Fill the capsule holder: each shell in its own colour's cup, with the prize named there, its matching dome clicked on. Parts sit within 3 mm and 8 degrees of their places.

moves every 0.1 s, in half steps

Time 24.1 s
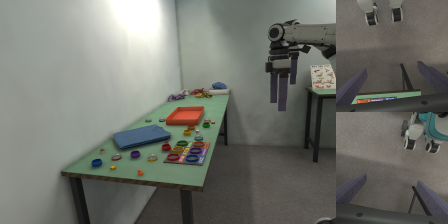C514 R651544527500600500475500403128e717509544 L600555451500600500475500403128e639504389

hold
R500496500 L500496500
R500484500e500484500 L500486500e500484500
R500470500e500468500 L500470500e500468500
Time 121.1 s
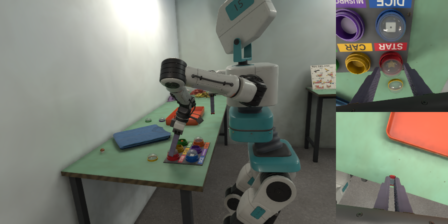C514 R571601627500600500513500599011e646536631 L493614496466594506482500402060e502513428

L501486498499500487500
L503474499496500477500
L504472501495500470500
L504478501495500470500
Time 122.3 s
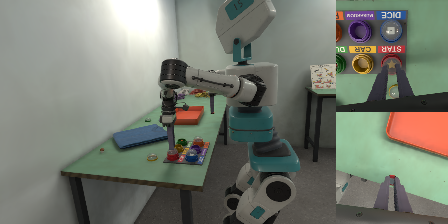C514 R571601627500600500513500599011e646536631 L495608496500600500482500402020e502514426

L500508500
hold
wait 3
L500514500
L500522500
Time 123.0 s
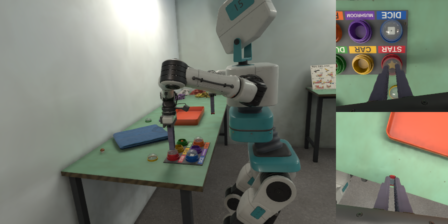C514 R571601627500600500513500599011e646536631 L495609496500600500482500402017e502514426

L500530500
L501538498e494508509
L501540498e494512504
L501540498e493516506
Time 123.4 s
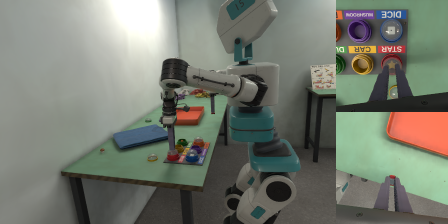C514 R571601627500600500513500599011e646535631 L495609496499600500482499402017e502513427

hold
hold
R496500500 L496504500500500500500
hold
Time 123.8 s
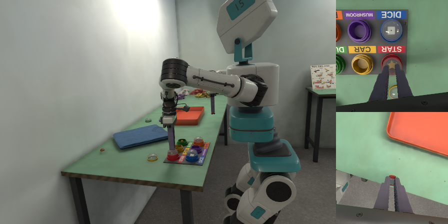C514 R571602627500600500513500599011e646536631 L494609496499600499482499402017e502513427

hold
hold
hold
hold
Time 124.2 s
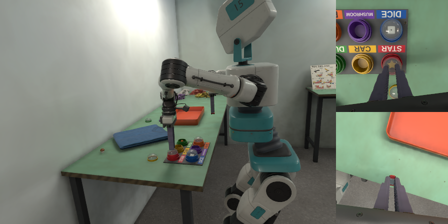C514 R571601627500600500513500599011e646536631 L494609496499600499482499402016e502513427

R493502491500496500500 L498490499
R486502477500492500500 L498476499503500499500
R475500455500484500500 L499474493503498499500
R463500436500478500500 L497484480500496500500
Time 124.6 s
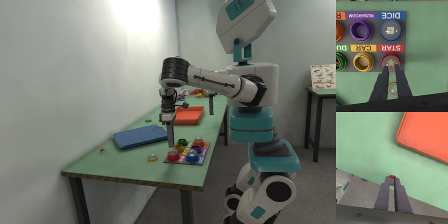C514 R568602622500600500507500600011e642536633 L494605495499600501483500402016e503512425

R453500419500472500500 L494494457500494500500
R446500409500468500500 L490500434500490500500
R444500404500466500500 L486500410500484500500e538508422
R444500404500466500500 L484500399500482500500
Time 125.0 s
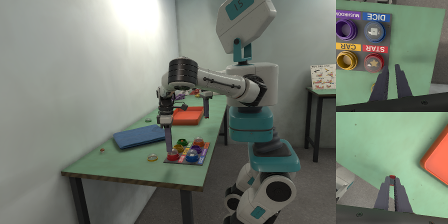C514 R554602601500600500480500598011e621538640 L491604479499600501492501400016e509513412

R444500404498466499500 L485502393500482500500e554538408
R444500402498466499500e369506493 L484502390498482499500e559546412
R444500402499466502500e370502480 L484502390498480499500e564548420
R444500404499466502500e373504468 L482500389498480499500e567550430
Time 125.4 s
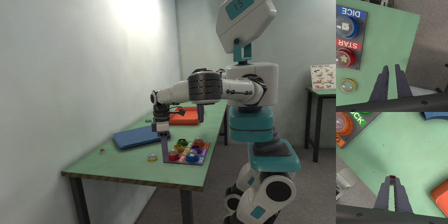C514 R541602580500600500456500590011e591539639 L487605455499600501507501400016e521522392

R444502404497466501500e376506455 L484500390498482499500e567544441
R444500404497466501500 L484500390497482501500e568538450
R445500405499466502500 L484500390497482501500e563532461
R444500404500468500500 L484502390498480499500
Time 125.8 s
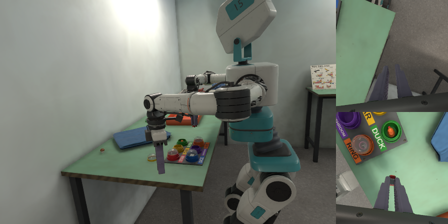C514 R530602562500600500437500578011e565540628 L483604434499600501519501402016e536531380

R444500404500468500500 L481500391498480499500
R444500404499466502500 L481500391498482499500
R444500404497466501500 L484500390499482502500
R444500404497466501500 L484500390499482502500
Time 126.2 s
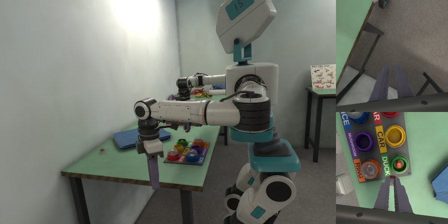C514 R515602539501600500418501557011e546541610 L478604407499600501534501406016e546538375

R444504404499466502500 L483502392498480499500
R444512409499466502500 L484502395498482499500
R452522421499470502500 L486500406497484501500
R461530435497478501500 L487498424497486501500
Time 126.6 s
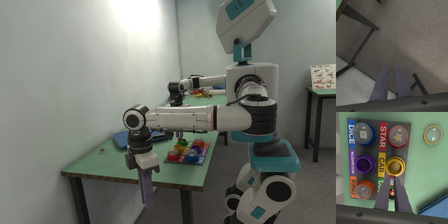C514 R504605520501600501407501536011e535541590 L474605385499600501546501411016e549539374

R475530460497486503500 L490498449497490501500
R487526484 L495500470
R495516496499498502500 L499500487
L500500496500498500500
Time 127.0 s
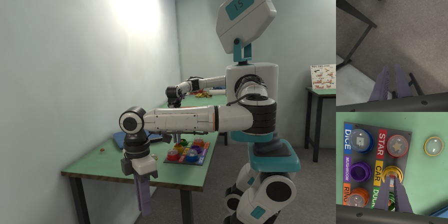C514 R501610516500600500405500532011e533544584 L473604379499600500549500413016e549539374

hold
hold
R500512500
R500522500
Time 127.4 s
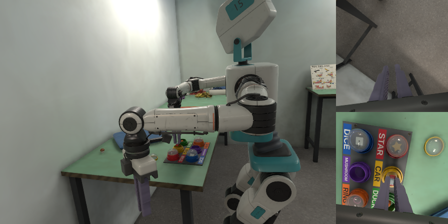C514 R501611516500600500405500532011e533544585 L473604379499600500550501413016e549539374

R500524500
R500520500
R500512500
R500504500500500500510
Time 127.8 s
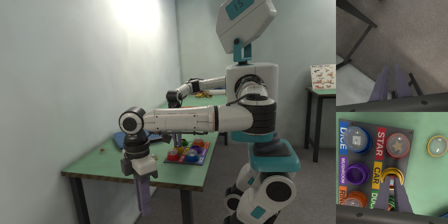C514 R501615516500600500405500532011e533546584 L473604379499600500550501413016e549539374

hold
hold
hold
hold
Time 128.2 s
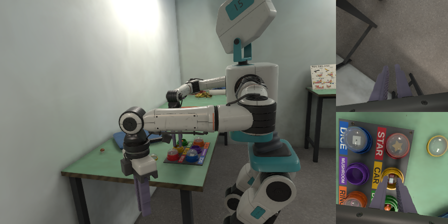C514 R501615516500600500405500532021e533546584 L473604379499600500550501413016e549539374

R500494500
R500486500500500500529
R500480500
R500480500
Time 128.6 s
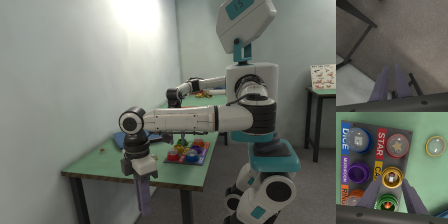C514 R501612516500600500405500532050e533545585 L473604379499600500550501413016e549539374

hold
R500498500
hold
R500500500
R500498500 L499500497500500500528
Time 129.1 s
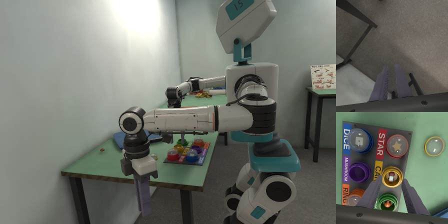C514 R501611516500600500405500532050e533544585 L473604379499600500550501413016e549539374

R500490504500498500500 L498500488500496500500
R500482511500496500500 L495500474497492501500
R501474530500490500500 L493500448497482501500
R501470552500482500500 L489500425497474503500
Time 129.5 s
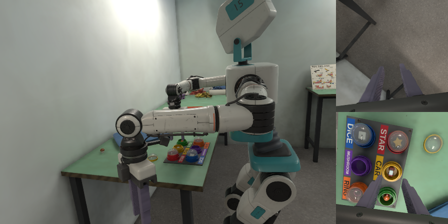C514 R502606521500600500403500526050e534542587 L472605371499600499558500419044e548538374

R501478578500474500500 L485500408496468505500
R503488594500468500500 L484500399496464505500
R503496590500470500500 L486498402497466503500
R503500572501474498500 L489498414495470502500
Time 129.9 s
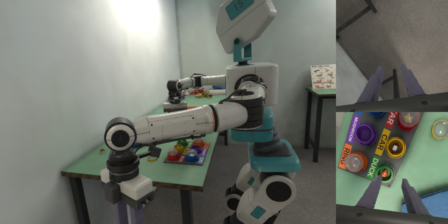C514 R503604540500600499400500504050e541541603 L468604350497600497577500436044e542536377

R501500550501482498500 L490504438495480502500
R501500530500490500500 L495508464497488503500
R501500513 L496506483
hold
